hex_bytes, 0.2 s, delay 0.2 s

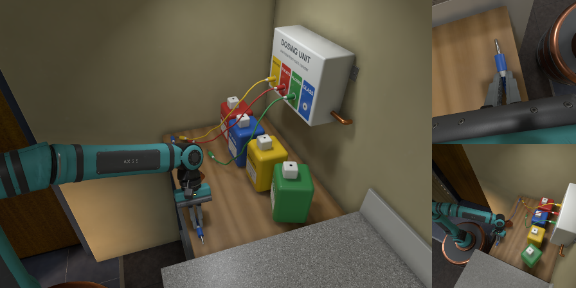R -74 774 579, 13 88 -45, -96 0 -28, 8. Camera 1630, -1 61 79, 100 2 0

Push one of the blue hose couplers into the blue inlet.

8837556988988026DFFEF
